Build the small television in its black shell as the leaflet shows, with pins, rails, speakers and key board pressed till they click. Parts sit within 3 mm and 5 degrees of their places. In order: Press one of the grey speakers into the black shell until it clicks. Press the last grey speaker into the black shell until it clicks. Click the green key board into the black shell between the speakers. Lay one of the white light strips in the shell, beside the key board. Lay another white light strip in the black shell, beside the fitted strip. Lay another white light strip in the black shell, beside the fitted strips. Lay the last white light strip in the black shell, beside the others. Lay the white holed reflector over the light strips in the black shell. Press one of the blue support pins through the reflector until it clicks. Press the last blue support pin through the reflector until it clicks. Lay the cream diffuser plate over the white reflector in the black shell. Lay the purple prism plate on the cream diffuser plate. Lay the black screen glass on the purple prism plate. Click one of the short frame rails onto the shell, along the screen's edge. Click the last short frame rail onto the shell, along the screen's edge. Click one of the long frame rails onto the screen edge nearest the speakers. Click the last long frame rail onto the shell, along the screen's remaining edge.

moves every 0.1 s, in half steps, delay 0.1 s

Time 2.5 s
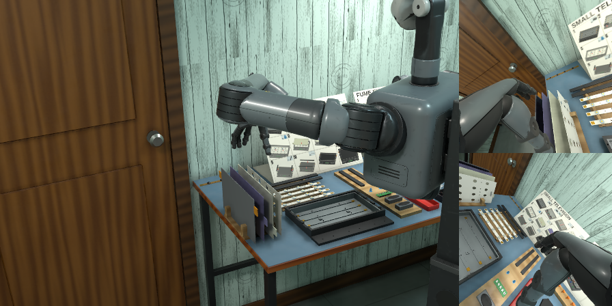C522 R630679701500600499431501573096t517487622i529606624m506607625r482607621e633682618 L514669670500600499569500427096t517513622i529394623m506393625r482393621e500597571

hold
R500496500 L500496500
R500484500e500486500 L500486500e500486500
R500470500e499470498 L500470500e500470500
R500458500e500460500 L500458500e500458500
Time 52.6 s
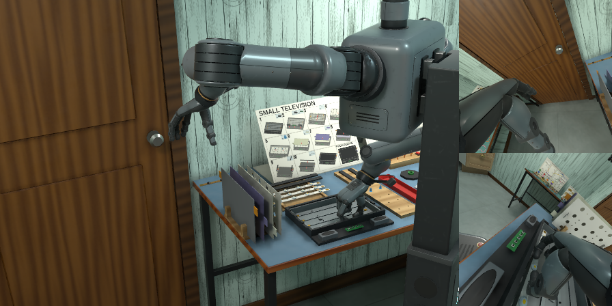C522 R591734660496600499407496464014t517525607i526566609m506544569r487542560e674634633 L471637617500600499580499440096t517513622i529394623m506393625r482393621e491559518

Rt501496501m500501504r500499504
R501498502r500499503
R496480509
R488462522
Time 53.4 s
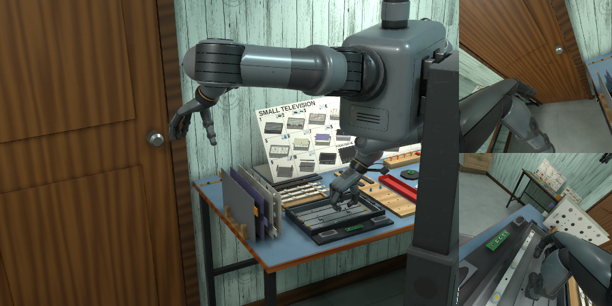C522 R586726669495600499407495463016t518523608i526567609m506544575r487540566e672635638 L471637617500600499580499440096t517513622i529394623m506393625r482393621e491559518

R447492585
R448494587
R448498587502500499500
R449504584502498499500
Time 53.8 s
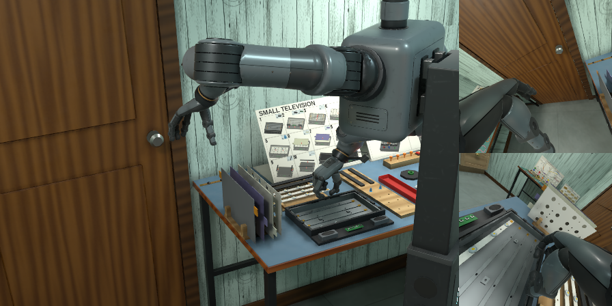C522 R573723690496600498407496463014t518525608i526567609m506544575r487540566e658640656 L471637617500600499580499440096t517513622i529394623m506393625r482393621e491559518

R453510575
R459514566
R471518544
R484518524
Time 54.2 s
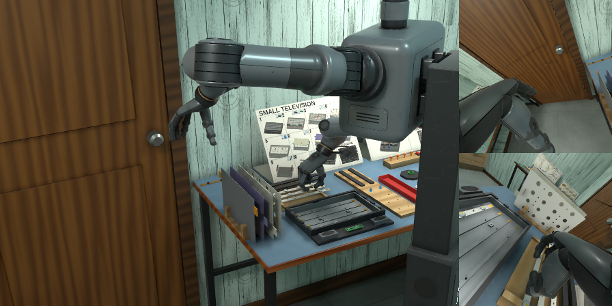C522 R564726704497600498408496462014t518525608i526567609m506544575r487540566e647641664 L471637617500600499580499440096t517513622i529394623m506393625r482393621e491559518

R495510508
R501502502502500499500
hold
R500500500500500500500
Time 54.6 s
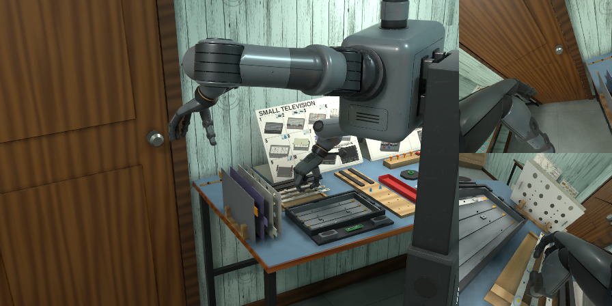C522 R562728707497600499408497462014t518525608i526567609m506544575r487540566e642642666 L471637617500600499580499440096t517513622i529394623m506393625r482393621e491559518

hold
R498502501
R497512499
R496524498
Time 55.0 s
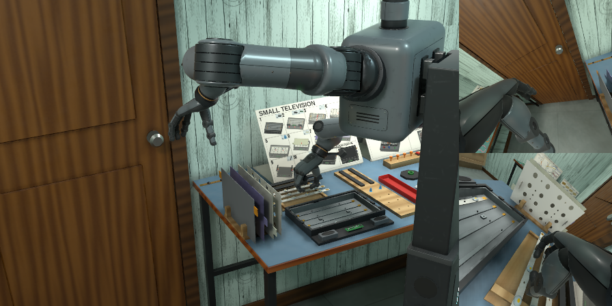C522 R562728707497600498408497462014t518525608i526567609m506544575r487540566e642642666 L471637617500600499580499440096t517513622i529394623m506393625r482393621e491559518

R497524499
R500518500
hold
hold
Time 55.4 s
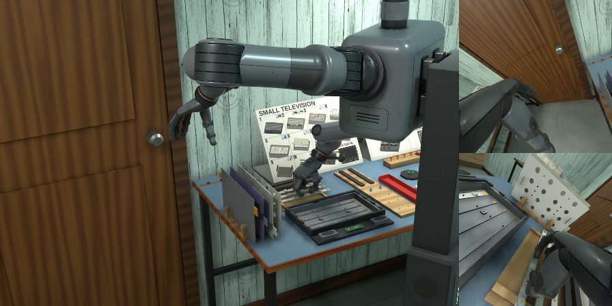C522 R561733707497600498408496462014t518525608i526567609m506544575r487540566e639642667 L471637617500600499580499440096t517513622i529394623m506393625r482393621e491559518

hold
Ri500497500
R500502500t500502500i500494500
Rt500503500
Rt500503500i500494499
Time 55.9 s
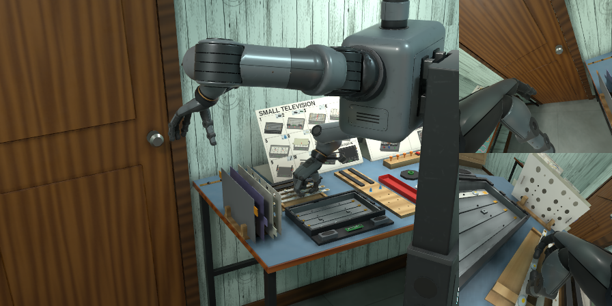C522 R561733707497600499408497462012t518526608i526565609m506544575r487540566e639642667 L471637617500600499580499440096t517513622i529394623m506393625r482393621e491559518

Rt500503500i500494499
Rt500503500i500495500
Ri500495500
Rt499503500i500501500
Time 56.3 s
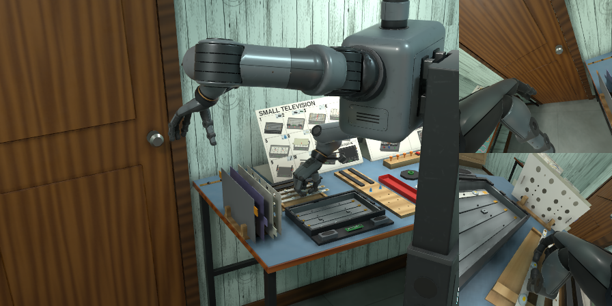C522 R561733707497600498408497462004t518530607i525558609m506544575r487540566e639642667 L471637617500600499580499440096t517513622i529394623m506393625r482393621e491559518

Rt499503500
Rt500499500i500499500
Rt501500500i500496499m500500499
Rt501502499i500494498m500500497r500500497
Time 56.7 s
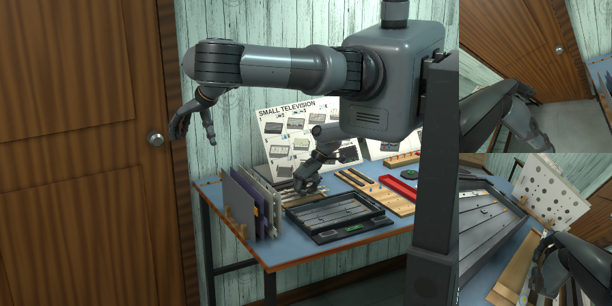C522 R561733707497600498408497462001t517533607i525558609m506544575r487540566e639642667 L471637617500600499580499440096t517513622i529394623m506393625r482393621e491559518

hold
Rt500504499m500500497r500500497
R500500500m500500497r500500497
R500496500t501505498i500494497m500500497r500500497
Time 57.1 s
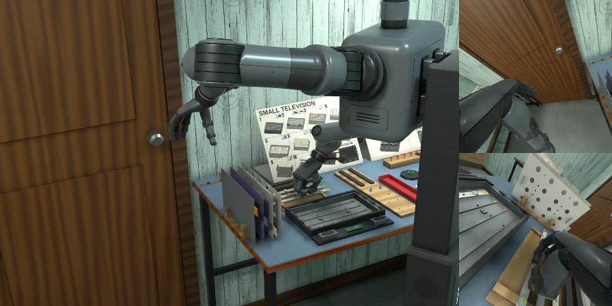C522 R561733707497600498408497462002t517532607i525556609m506544571r487540563e639642667 L471637617500600499580499440096t517513622i529394623m506393625r482393621e491559518

R501488497t501506498m500500497r500500497
R509474485
R522466467m500500497r500501497
R538470443
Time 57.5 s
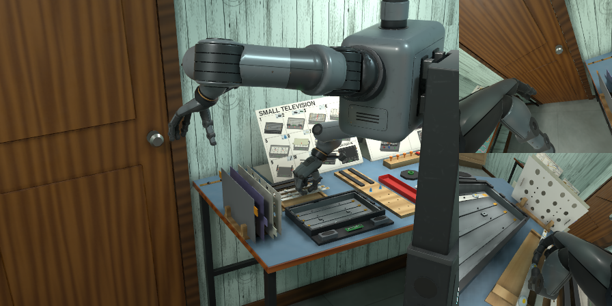C522 R562729705497600499408497462001t517532607i525556609m506544567r487540560e645642664 L470637618500600499580499440096t517513622i529394623m506393625r482393621e491559518

R549478427498502501500m500500497
R553488419r500501499e569494437
R553496419
R552502418
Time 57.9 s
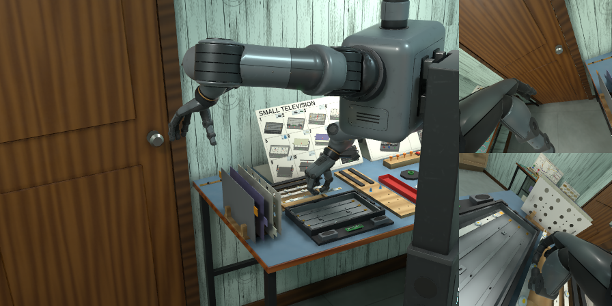C522 R571725692497600499407496463001t517532607i525556609m506544564r487541557e657641655 L471637617500600499580499440096t517513622i529394623m506393625r482393621e491559518

R553508419
R549516427
R542522436
R528526454
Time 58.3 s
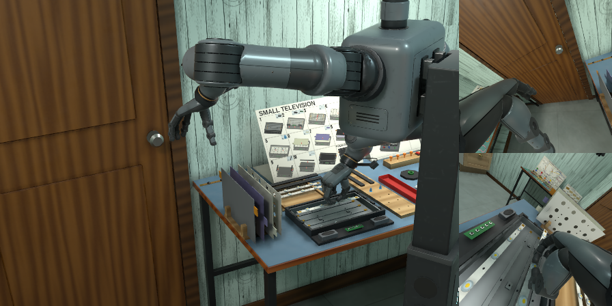C522 R584727673497600499407497463001t517532607i525556609m506544564r487542557e670636641 L471637617500600499580499440096t517513622i529394623m506393625r482393621e491559518

R516524476
R508516490
hold
hold
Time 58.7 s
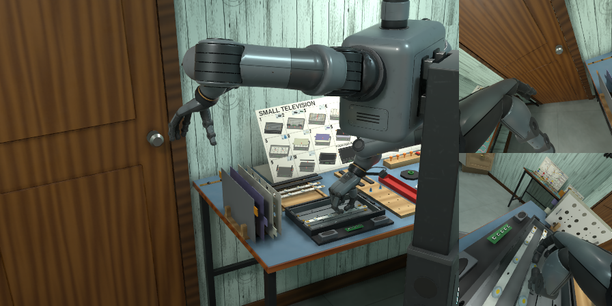C522 R587731668497600498407496463001t517532607i525556609m506544564r487542557e671636639 L471637617500600499580499440096t517513622i529394623m506393625r482393621e491559518

hold
R503506501
R504510502501500497500
R503512501
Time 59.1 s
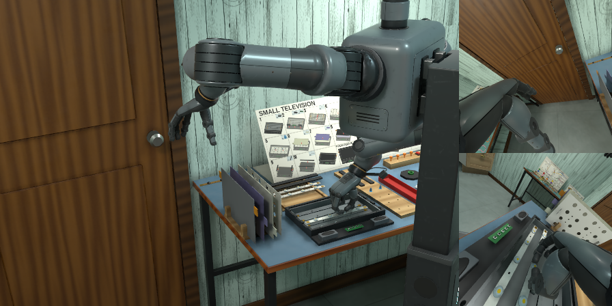C522 R588732668497600498407497463001t517532607i525556609m506544564r487542557e671636639 L471637617500600499580499440096t517513622i529394623m506393625r482393621e491559518

R501510502
R500506500
hold
R500500500
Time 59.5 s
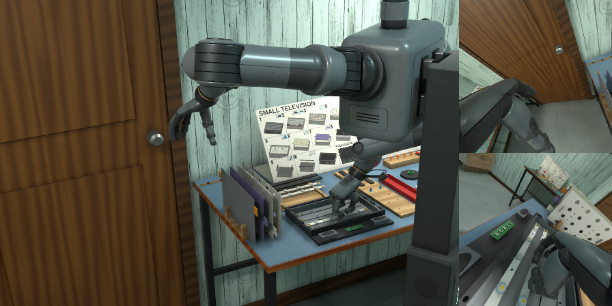C522 R588734668498600499407498463001t517532607i525555609m506544564r487542557e670637640 L471637617500600499580499440096t517513622i529394623m506393625r482393621e491559518

hold
Rt501505498i500495498r500501499
Rt500502499i500498499r500501500
Rt500499500i500501500r500499500
Rt500498500i500502500r500499501
Rt500497500i500503500
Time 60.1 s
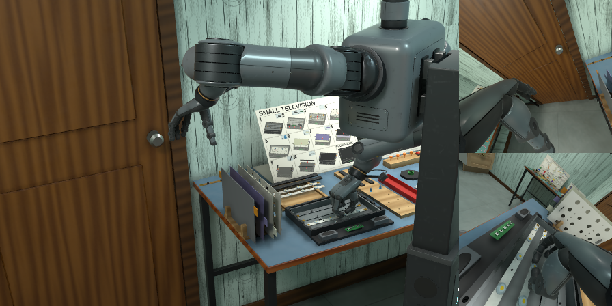C522 R588734668498600499407498463002t517531607i525556609m506544564r487542557e670637640 L471637617500600499580499440096t517513622i529394623m506393625r482393621e491559518

Rt500495500i501508500m500499503r500499503
Rt500493500i501510500m500500506r500499505
Rt500496500m500499507r500499506
Rt500499500m500500506r500500506
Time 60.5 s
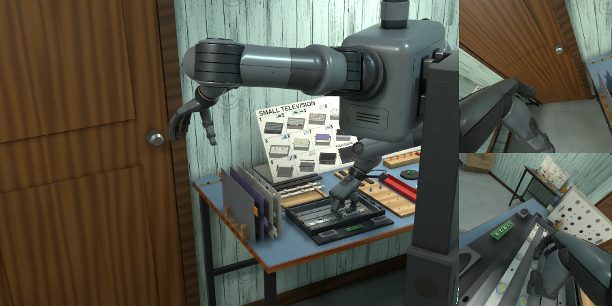C522 R588734668498600499407498463012t517525607i526565609m506544568r487541561e670637640 L471637617500600499580499440096t517513622i529394623m506393625r482393621e491559518

Rm500500505r500500504
hold
Rr500500501
R500496500
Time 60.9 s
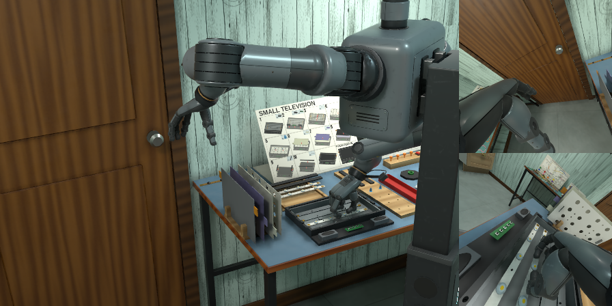C522 R588734668498600499407498463013t517526607i526567609m506543574r487540566e670637640 L471637617500600499580499440096t517513622i529394623m506393625r482393621e491559518

R495478508e504498495
R488460522
R471458544500502500500
R460466568
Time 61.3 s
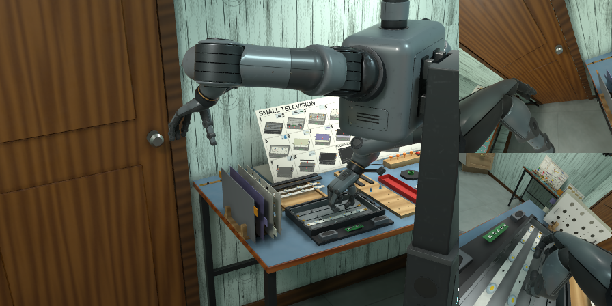C522 R585727673498600499407498463013t517526607i526567609m506543575r487540566e670637642 L471637617500600499580499440096t517513622i529394623m506393625r482393621e491559518

R451476580500500500500
R448484582
R447490585
R449496584501500502500
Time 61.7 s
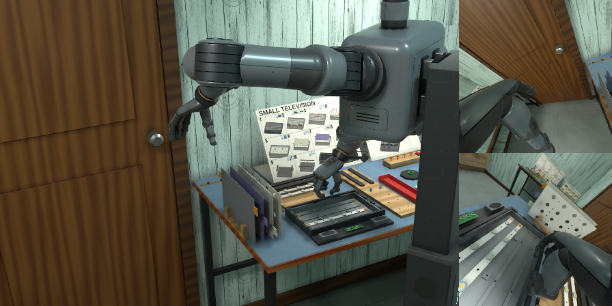C522 R575724689498600499407498463013t517526607i526567609m506543575r487540566e663639651 L471637617500600499580499440096t517513622i529394623m506393625r482393621e491559518

R449500584
R450504581
R454510574
R461514565
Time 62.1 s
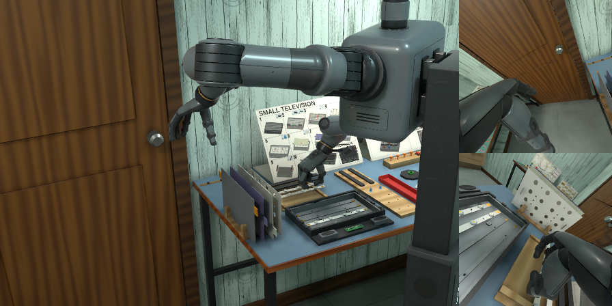C522 R563725708497600499407497463013t517526607i526567609m506543575r487540566e644641667 L471637617500600499580499440096t517513622i529394623m506393625r482393621e491559518

R474516545
R486516523503500501500
R495510508
hold
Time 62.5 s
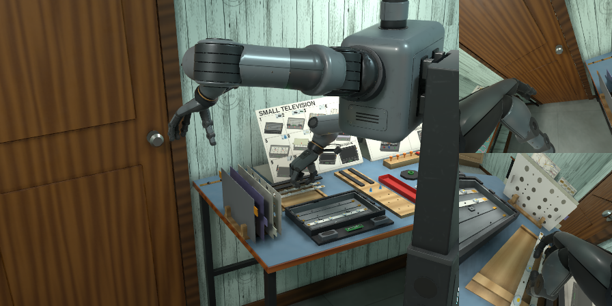C522 R559728714497600499407497463013t517526607i526567609m506543575r487540566e636641671 L471637617500600499580499440096t517513622i529394623m506393625r482393621e491559518

R500500500
hold
R500502500
R498512497500498500500
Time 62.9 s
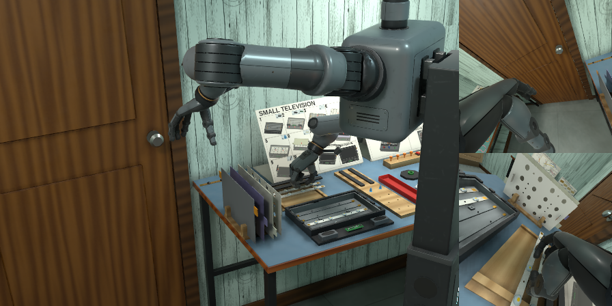C522 R559728714497600500407497463013t517526607i526567609m506543575r487540566e636641671 L471637617500600499580499440096t517513622i529394623m506393625r482393621e491559518

R497524495498498501500
R498524497
R499518498
hold
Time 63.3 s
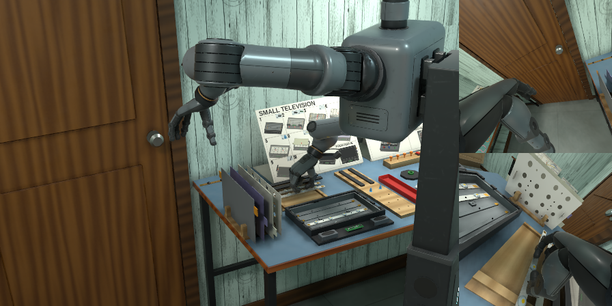C522 R558732714496600499408496462013t517526607i526567609m506543575r487540566e633641671 L471637617500600499580499440096t517513622i529394623m506393625r482393621e491559518

R500502500
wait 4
Rt500499501
R502502499
hold
Rt501499501
hold
hold
Rt500503501i500496500
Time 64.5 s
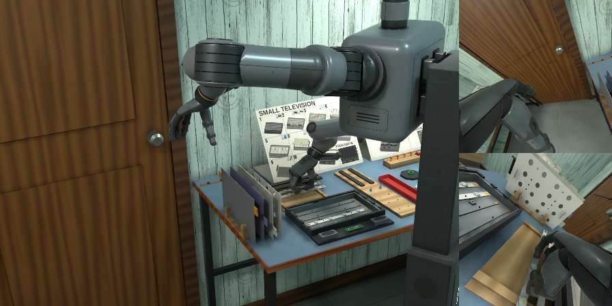C522 R558733714496600499408496462013t518526607i526567609m506543575r487540566e632641671 L471637617500600499580499440096t517513622i529394623m506393625r482393621e491559518

Rt500505500i500494499
hold
Ri500495500
Ri500495500
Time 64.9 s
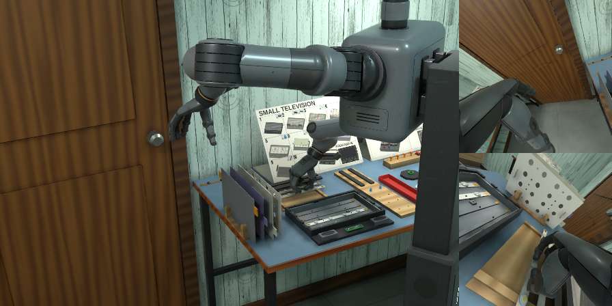C522 R558733714496600499408496462006t518530607i525562609m506543575r487540566e632641671 L471637617500600499580499440096t517513622i529394623m506393625r482393621e491559518

R500502500t499501500i499495500
Rt499502501i499495500
Rt500503501i500501500
Rt500504501i500501500
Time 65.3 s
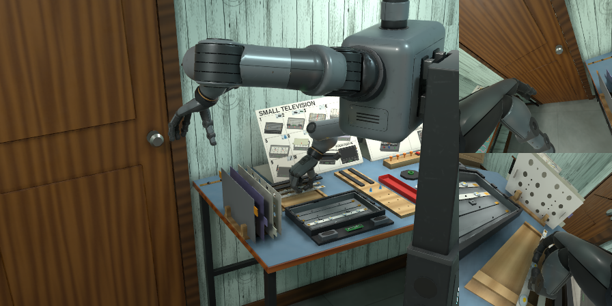C522 R558733713496600499408496462001t517533607i525557609m506543575r487540566e632641671 L471637617500600499580499440096t517513622i529394623m506393625r482393621e491559518

Rt500500499i500498499
Rt500501499i499494498m500500499r500500499
Rm500500497r500500497
Rt501503499
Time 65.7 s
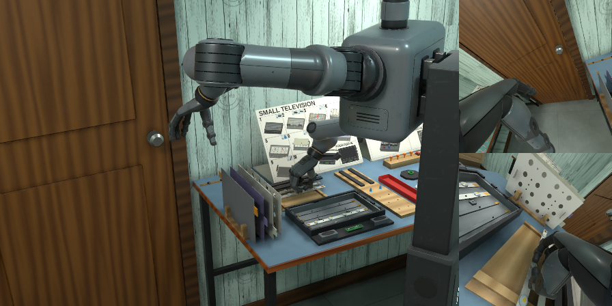C522 R558733714496600499408496462001t517533607i525556609m506544574r487541566e632641671 L471637617500600499580499440096t517513622i529394623m506393625r482393621e491559518

Rt501505499i500495498m500500497r500500497
R501502502t501506498i500494497m500500497r500500497
R501496502m500500497
R503488498m500500497r500500497
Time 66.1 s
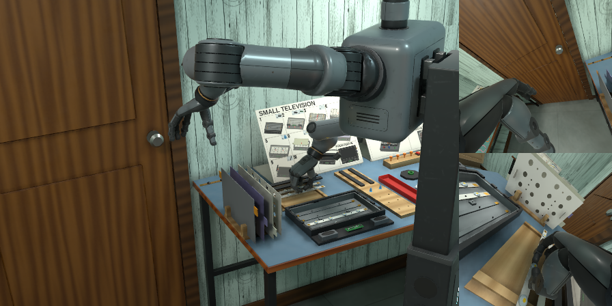C522 R558733714496600499408496462001t517533607i525556609m506544569r487541561e633641671 L471637617500600499580499440096t517513622i529394623m506393625r482393621e491559518

R509476485
R521468466m500500497r500501497
R538470443
R547478428m500500497r500501498
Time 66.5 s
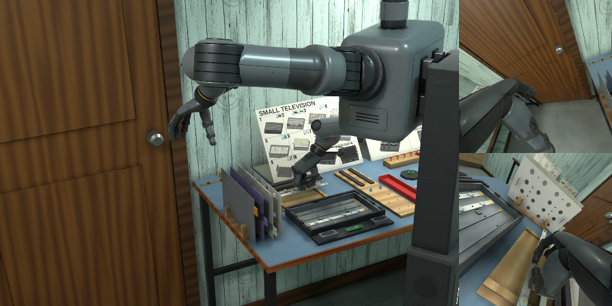C522 R562728709496600499408496462001t517533607i525556609m506544566r487541558e640641668 L470637618500600499580499440096t517513622i529394623m506393625r482393621e491559518

R552488420e573500443
R553496419
R552502420m500501499r500501499
R550508421
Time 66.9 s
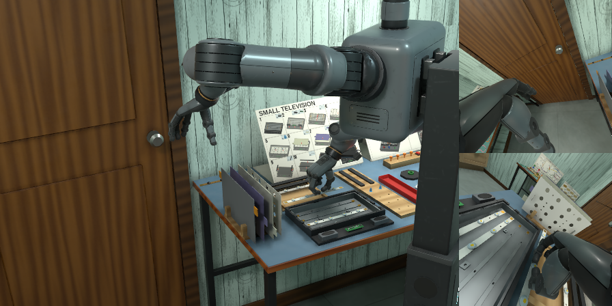C522 R573725692496600499407496462001t517533607i525556609m506544564r487542557e656641657 L471637617500600499580499440096t517513622i529394623m506393625r482393621e491559518

R546516426
R542522438
R528526459
R514524477
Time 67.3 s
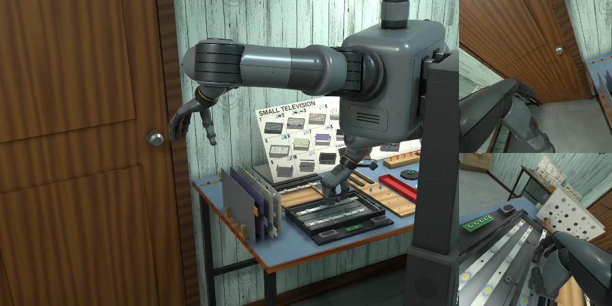C522 R583729678496600499407497462001t517533607i525556609m506545563r486543556e666638646 L471637617500600499580499440096t517513622i529394623m506393625r482393621e491559518

R505514492
hold
hold
R500500500
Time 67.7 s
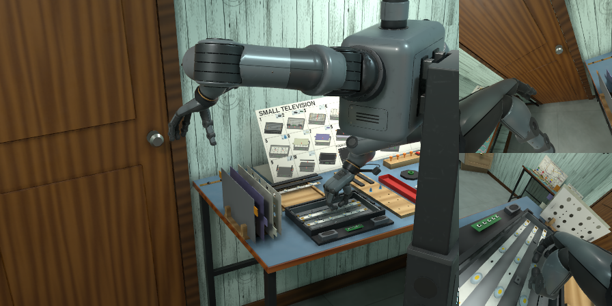C522 R584732676497600499408497462001t517533607i525556609m506545563r486543556e667638644 L471637617500600499580499440096t517513622i529394623m506393625r482393621e491559518

R500502500
R502506503497502499500
R504510507497504499500
R503512505500504500500
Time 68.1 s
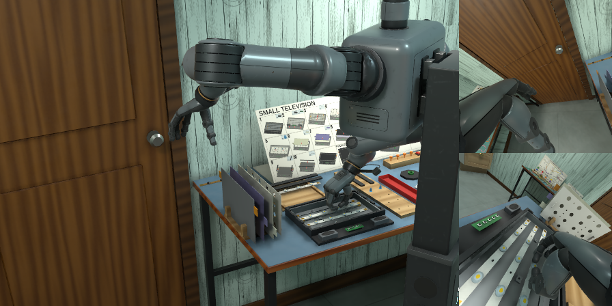C522 R584733677497600498407496463001t517533607i525556609m506545563r486543556e666638645 L471637617500600499580499440096t517513622i529394623m506393625r482393621e491559518

R503510501
R502506499
hold
hold
